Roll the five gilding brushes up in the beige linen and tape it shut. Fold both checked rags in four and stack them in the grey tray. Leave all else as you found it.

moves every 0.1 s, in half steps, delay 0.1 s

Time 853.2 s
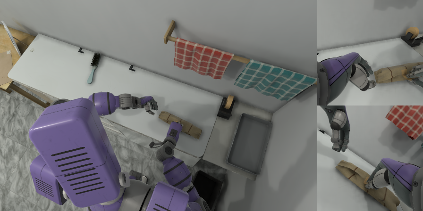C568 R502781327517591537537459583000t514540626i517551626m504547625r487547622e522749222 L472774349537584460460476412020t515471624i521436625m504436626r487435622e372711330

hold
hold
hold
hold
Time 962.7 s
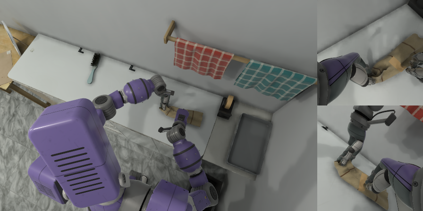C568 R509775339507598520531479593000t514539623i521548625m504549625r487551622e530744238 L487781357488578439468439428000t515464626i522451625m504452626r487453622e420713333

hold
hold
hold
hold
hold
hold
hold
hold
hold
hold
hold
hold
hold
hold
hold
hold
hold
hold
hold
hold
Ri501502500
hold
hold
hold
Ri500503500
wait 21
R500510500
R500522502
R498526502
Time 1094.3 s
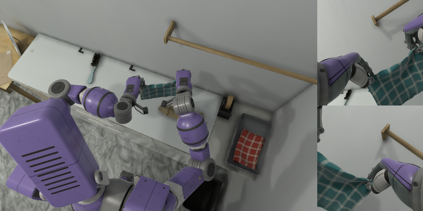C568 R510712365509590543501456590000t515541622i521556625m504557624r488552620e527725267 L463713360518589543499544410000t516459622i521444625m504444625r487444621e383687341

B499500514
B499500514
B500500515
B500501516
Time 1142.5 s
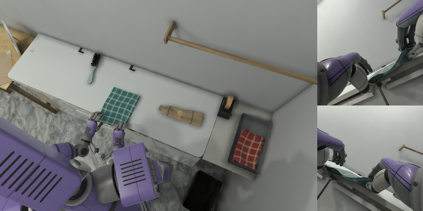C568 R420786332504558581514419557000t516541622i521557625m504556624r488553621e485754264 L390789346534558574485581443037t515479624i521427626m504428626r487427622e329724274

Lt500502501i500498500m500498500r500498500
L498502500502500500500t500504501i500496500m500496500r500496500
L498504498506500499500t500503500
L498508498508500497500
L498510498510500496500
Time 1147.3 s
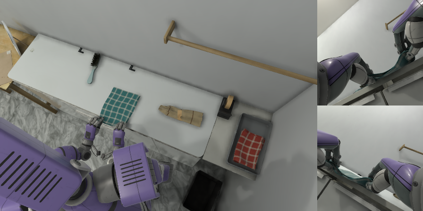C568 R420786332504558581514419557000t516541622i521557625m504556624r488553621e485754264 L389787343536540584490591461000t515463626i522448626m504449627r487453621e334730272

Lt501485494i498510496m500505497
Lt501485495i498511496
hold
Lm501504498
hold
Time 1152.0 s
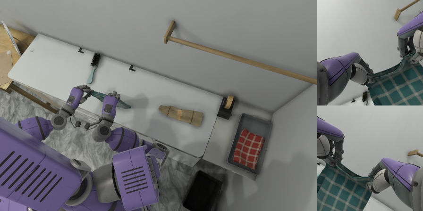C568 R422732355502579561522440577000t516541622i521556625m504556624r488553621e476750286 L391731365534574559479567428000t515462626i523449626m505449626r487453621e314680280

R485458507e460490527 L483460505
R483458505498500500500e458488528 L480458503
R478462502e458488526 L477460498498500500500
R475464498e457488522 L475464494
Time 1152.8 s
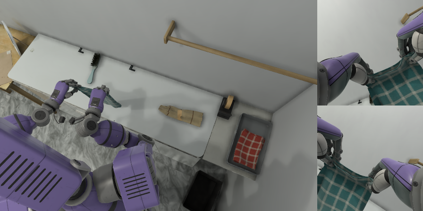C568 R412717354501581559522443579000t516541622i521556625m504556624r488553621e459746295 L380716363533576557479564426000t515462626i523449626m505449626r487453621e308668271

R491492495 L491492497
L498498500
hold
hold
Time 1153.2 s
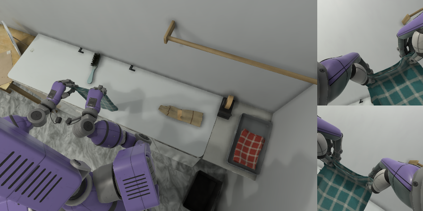C568 R411716354501581559522443579000t516541622i521556625m504556624r488553621e457745295 L379715363533576556479564426000t515462626i523449626m505449626r487453621e307668269

hold
hold
hold
hold
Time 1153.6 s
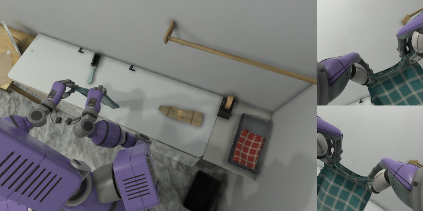C568 R411716354501581559522443579000t516541622i521556625m504556624r488553621e457745295 L379715363533576557479564426000t515462626i523449626m505449626r487453621e307668269

hold
hold
hold
hold
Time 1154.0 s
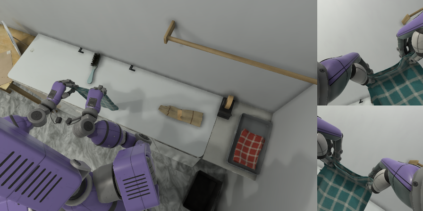C568 R411716354501581559522443579000t516541622i521556625m504556624r488553621e457745295 L379715363533576557479564426000t515462626i523449626m505449626r487453621e307668269

hold
hold
hold
hold
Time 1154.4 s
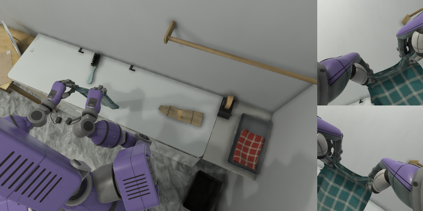C568 R411716354501581559522443579000t516541622i521556625m504556624r488553621e457745295 L379715363533576557479564426000t515462626i523449626m505449626r487453621e307668269

hold
hold
hold
hold
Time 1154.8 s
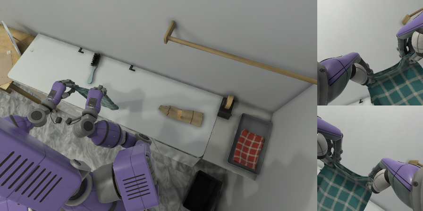C568 R411716354501581559522443579000t516541622i521556625m504556624r488553621e457745295 L379715363533576557479564426000t515462626i523449626m505449626r487453621e307668269

hold
hold
hold
hold
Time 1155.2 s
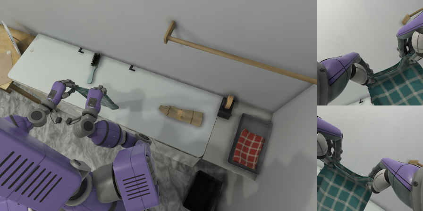C568 R411716354501581559522443579000t516541622i521556625m504556624r488553621e457745295 L379715363533576557479564426000t515462626i523449626m505449626r487453621e307668269

hold
hold
hold
hold
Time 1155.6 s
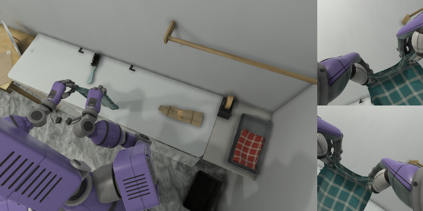C568 R411716354501581559522443579000t516541622i521556625m504556624r488553621e457745295 L379715363533576557479564426000t515462626i523449626m505449626r487453621e307668269

hold
hold
hold
B500500496
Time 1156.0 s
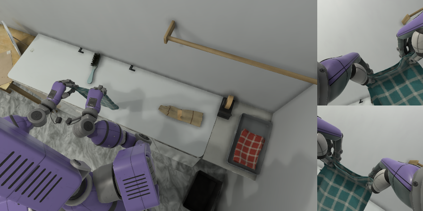C568 R411716354501581559522443579000t516541622i521556625m504556624r488553621e457745295 L379715363533576557479564426000t515462626i523449626m505449626r487453621e307668269

B501499489
B502498482
B503498476
B503498471
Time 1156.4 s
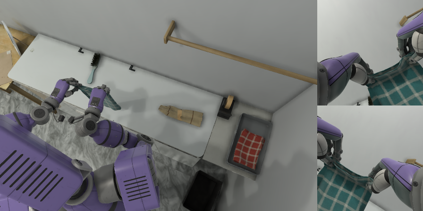C568 R417716355504581559526443578000t516541622i521556625m504556624r488553621e460745295 L386715366536576555475564428000t515462626i523449626m505449626r487453621e310668276

B503497464
B504496459
B504496453
B505496448
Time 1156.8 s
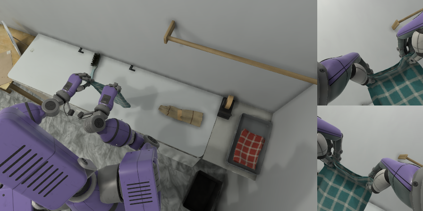C568 R431716357510581558534443574000t516541622i521556625m504556624r488553621e466745293 L401715371541576551468564431000t515462626i523449626m505449626r487453621e314668288

B505495442
B506495437
B506494433
B507494431
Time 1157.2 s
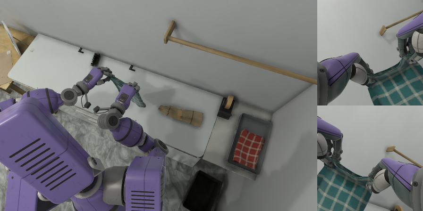C568 R458716357522581555549443566000t516541622i521556625m504556624r488553621e480745286 L432715376551576541454564439000t515462626i523449626m505449626r487453621e331668315

B507494428
R500500500500502500500 B507494423
B507493421
B507493420
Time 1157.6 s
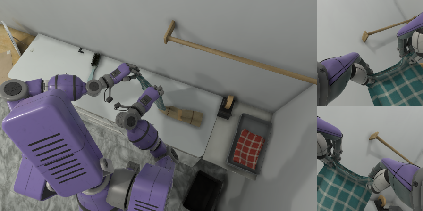C568 R483716351532581549562443554000t516541622i521556625m504556624r488553621e489745278 L462715376558576530443564449000t515462626i523449626m505449626r487453621e348668333

B507493417
R500500500 L500500500 B507493419
B508493418
B508492416
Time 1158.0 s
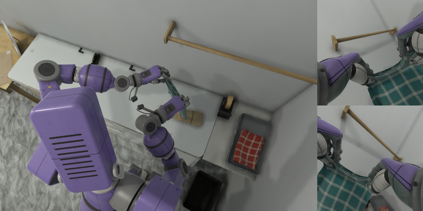C568 R513716337543581539573443537000t515541622i521556625m504556624r488553621e500745265 L498715366564576514432564465000t515462626i523449626m505449626r487453621e376668353

B508492417
B508493417
B507494420
B507494423
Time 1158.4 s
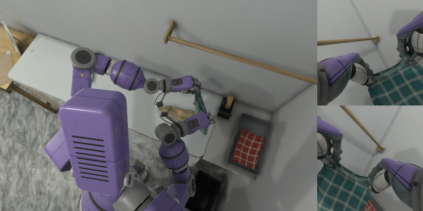C568 R538716315552581527580443517000t515541622i521556625m504556624r488553621e508745249 L531715347565576497425564484000t515462626i523449626m505449626r487453621e411668366

B507493425
B506493428
B506494433
B506495437
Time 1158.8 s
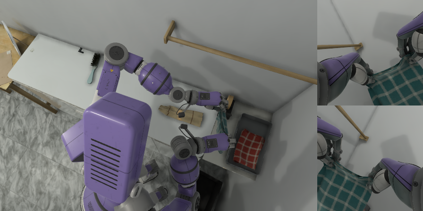C568 R556716291557581514582443498000t515541622i521556625m504556624r488553621e511745233 L556715324563576483423564501000t515462626i523449626m505449626r487453621e444668369

B506495439
B505495444
B505496450
B504496454
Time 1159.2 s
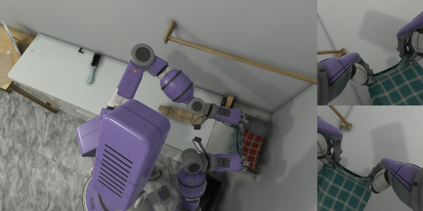C568 R566716268558581503580443482000t515541622i521556625m504556624r488553621e510745218 L573715300558576471425564516000t515462626i523449626m505449626r487453621e475668366

B504497460
B503497466
B503498473
B502498480
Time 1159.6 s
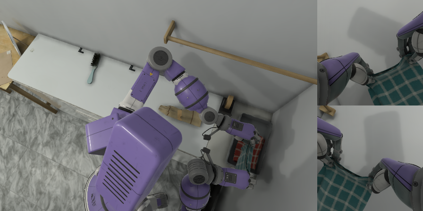C568 R569716256558581497578443474000t515541622i521556625m504556624r488553621e509745212 L579715287555576465427564523000t515462626i523449626m505449626r487453621e487668362

B501499486
B500500492
hold
hold
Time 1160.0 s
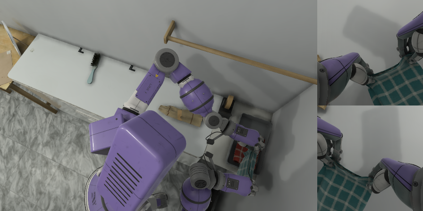C568 R570716251558581495577443472000t515541622i521556625m504556624r488553621e508745209 L581715282554576463428564526000t515462626i523449626m505449626r487453621e493668360

hold
hold
hold
hold
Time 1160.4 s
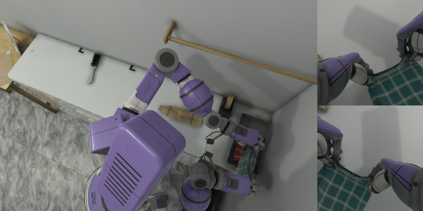C568 R570716251558581495577443472000t515541622i521556625m504556624r488553621e508745209 L581715282554576463428564526000t515462626i523449626m505449626r487453621e493668360

hold
hold
hold
hold
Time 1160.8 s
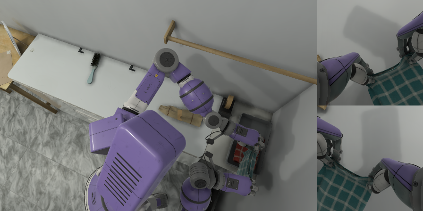C568 R570716251558581495577443472000t515541622i521556625m504556624r488553621e508745209 L581715282554576463428564526000t515462626i523449626m505449626r487453621e493668360

hold
hold
hold
hold
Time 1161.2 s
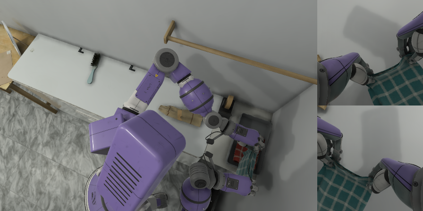C568 R570716251558581495577443472000t515541622i521556625m504556624r488553621e508745209 L581715282554576463428564526000t515462626i523449626m505449626r487453621e493668360

hold
hold
hold
hold
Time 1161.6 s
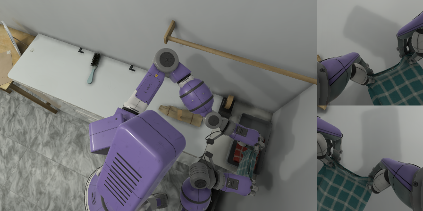C568 R570716251558581495577443472000t515541622i521556625m504556624r488553621e508745209 L581715282554576463428564526000t515462626i523449626m505449626r487453621e493668360

hold
hold
hold
R505500505 L505500505
R510498512 L512498510
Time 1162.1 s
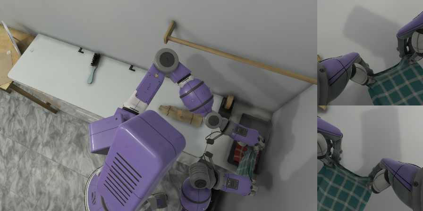C568 R570716251558581495577443472000t515541622i521556625m504556624r488553621e509745210 L581715282554576463428564526000t515462626i523449626m505449626r487453621e493668360

R513498518500498500500 L519498517500498500500
R518498523 L522498523
R521498525500498498500 L523500525500498498500
R521498525 L525498526
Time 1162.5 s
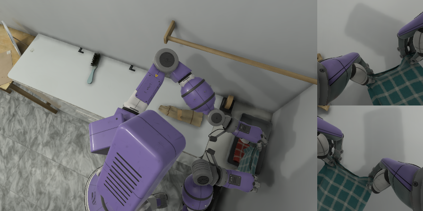C568 R573716256558581495577443472000t515541622i521556625m504556624r488553621e510743213 L585714286555575464428564525000t515462626i523449626m505449626r487453621e492669361

R519500525500498498500 L524498524
R521498525e521486504 L524498524500498500500
R521498527500496498500e527482501 L525500526500496498500
R521500525e525482502 L524500524
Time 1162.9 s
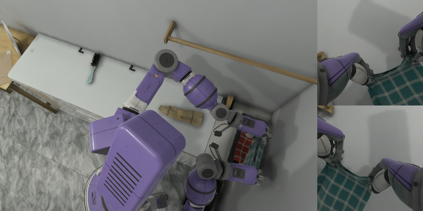C568 R578716261560580496577441474000t515541622i521556625m504556624r488553621e514740215 L591714292556575464428565524000t515462626i523449626m505449626r487453621e492671361

R521500527e521484504 L525500526500498498500
R521500527500496500500e523482504 L523500526500496498500
R521500527500496498500e526480499 L521502527
R521502527502496498500e523482502 L521500527500496498500
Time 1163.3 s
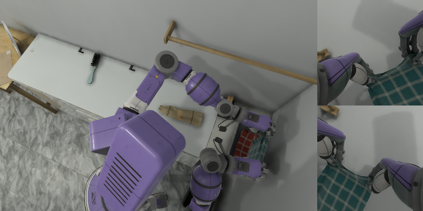C568 R583716267560580497577441476000t515541622i521556625m504556624r488553621e519736216 L596714297557574465428566522000t515462626i523449626m505449626r487453621e493674361

R519502527502496498500e523480502 L521500529
R519502527500496498500e525478502 L519502529500496498500
R521502527e519480507 L519502529500496498500
R521502527500496498500e512484510 L521504527500496498500
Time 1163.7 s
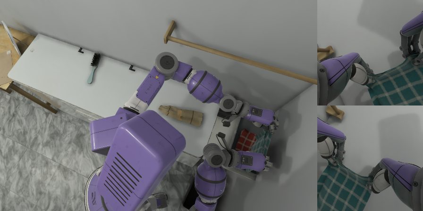C568 R586716273561579498577440477000t515541622i521556625m504556624r488553621e523733216 L600714303559574466428567521000t515462626i523449626m505449626r487453621e493676361

R521502527500494498500e515482504 L521506525500496498500
R522506523500494498500e520480497 L522506523500496498500
R524514510e515488491 L522514512500496498500
R524522500 L525520502
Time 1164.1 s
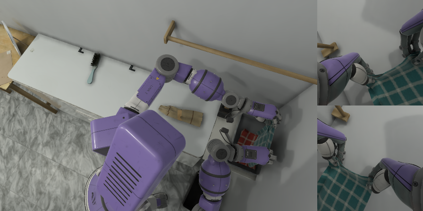C568 R592717279563578500576439480000t515541622i521556625m504556624r488553621e528728217 L605716309561573468429568518000t515462626i523449626m505449626r487453621e494682360

R520526497500498500500 L521526494
R515526495 L515528495
R511524496 L511524496
R508516497 L508516497
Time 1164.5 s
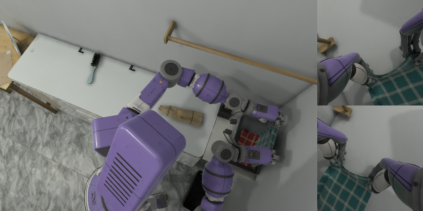C568 R596723278563578500577439481000t515541622i521556625m504556624r488553621e527730215 L610721308561572468429568518000t515462626i523449626m505449626r487453621e497688357

R504508497 L504508497
R502504498
hold
hold
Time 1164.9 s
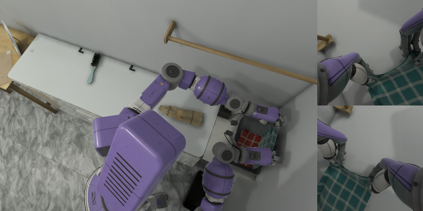C568 R597725278563578500577439481000t515541622i521556625m504556624r488553621e527730215 L610723308562572468429568518000t515462626i523449626m505449626r487453621e497689357

hold
hold
hold
hold
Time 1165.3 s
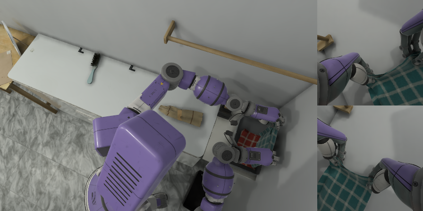C568 R597725278563578500577439481000t515541622i521556625m504556624r488553621e527730214 L610723308562572468429568518000t515462626i523449626m505449626r487453621e497689357

hold
hold
hold
hold
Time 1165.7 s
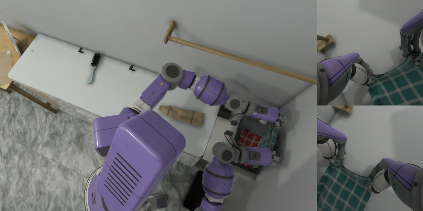C568 R597725278563578500577439481000t515541622i521556625m504556624r488553621e527730214 L610723308562572468429568518000t515462626i523449626m505449626r487453621e497689357

hold
hold
hold
hold
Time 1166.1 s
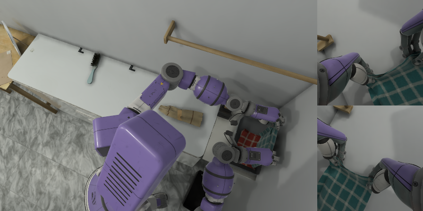C568 R597725278563578500577439481000t515541622i521556625m504556624r488553621e527730215 L610723308562572468429568518000t515462626i523449626m505449626r487453621e497689357

R504502497 L506502499
R510504496 L510504496
R513510494 L513508494
R515512493 L517512493
